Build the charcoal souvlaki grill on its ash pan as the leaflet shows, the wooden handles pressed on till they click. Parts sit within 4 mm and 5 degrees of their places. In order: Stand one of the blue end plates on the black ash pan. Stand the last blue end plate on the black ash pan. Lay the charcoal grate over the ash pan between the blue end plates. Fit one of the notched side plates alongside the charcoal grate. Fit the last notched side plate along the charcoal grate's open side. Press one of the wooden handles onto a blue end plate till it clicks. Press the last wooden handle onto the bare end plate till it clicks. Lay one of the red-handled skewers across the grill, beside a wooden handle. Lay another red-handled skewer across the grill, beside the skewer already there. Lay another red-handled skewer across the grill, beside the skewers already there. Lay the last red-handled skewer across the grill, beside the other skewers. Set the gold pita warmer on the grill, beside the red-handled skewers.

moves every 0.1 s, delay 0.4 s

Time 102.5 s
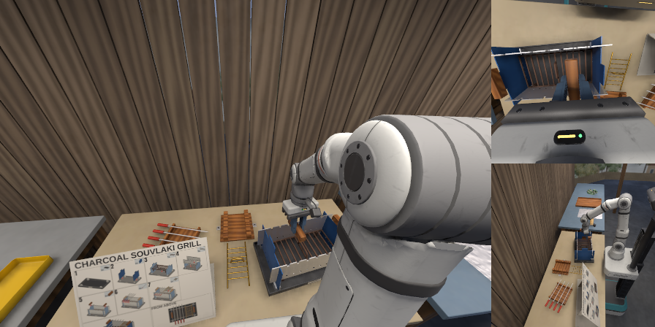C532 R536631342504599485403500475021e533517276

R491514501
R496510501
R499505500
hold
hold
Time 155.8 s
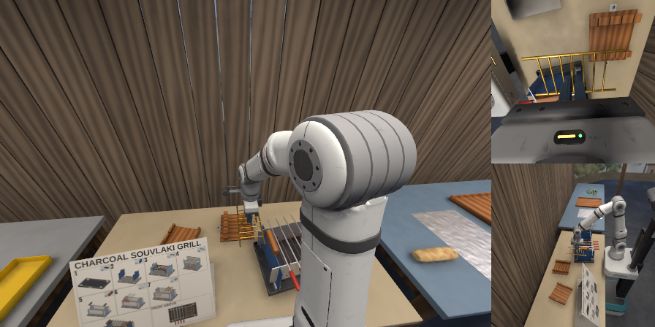C532 R508629359500600500488500599005e527518283

R566510497500497499500
R566513498500497499500
R566515499500497499500
R565518499500496499500
R563520499500496500500
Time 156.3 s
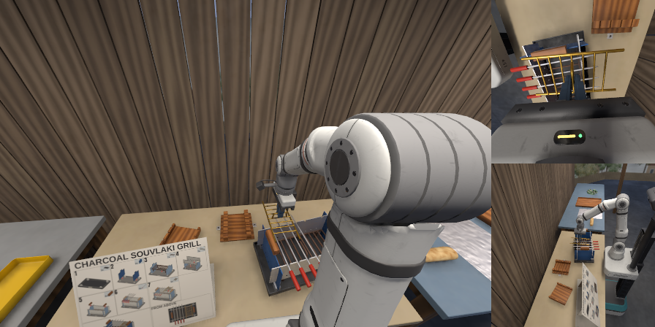C532 R538627358500600500484500599005e534518281

R556522500501496500500
R547522500501497499500
R533520500
R521517500500499499500
R510513500
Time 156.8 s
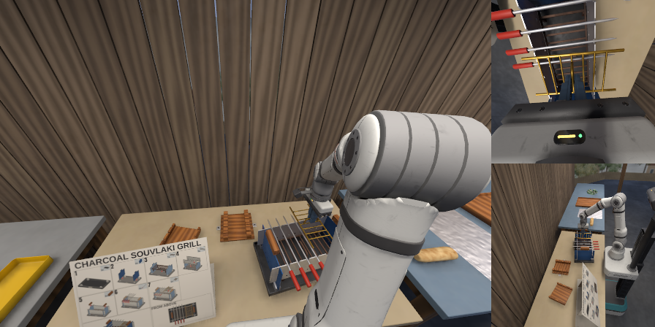C532 R570635357499600500478500598005e544521289

R504510500
R501505500
hold
hold
hold
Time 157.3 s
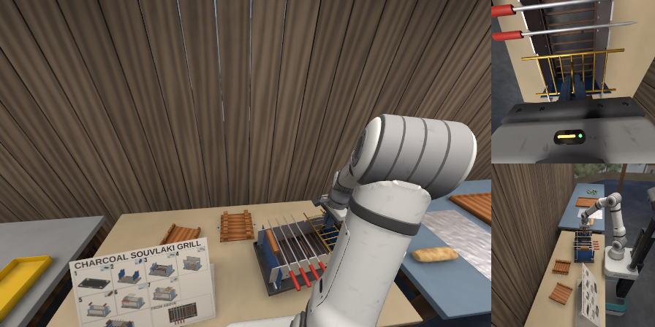C532 R583644357500600500476500597005e550523296

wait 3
R500505500
R500512499
R500515499
R500514500
R500510500
R500508500
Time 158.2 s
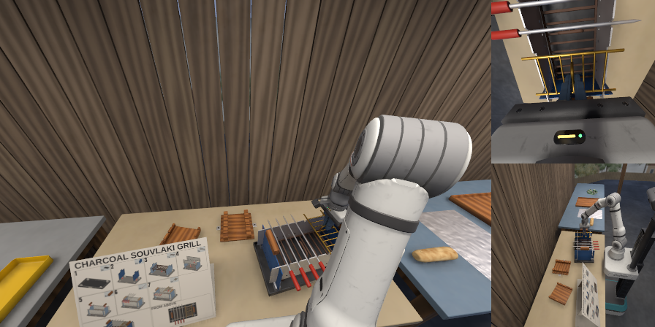C532 R583647357500600500476500597005e551524298

hold
hold
R500499500
hold
hold
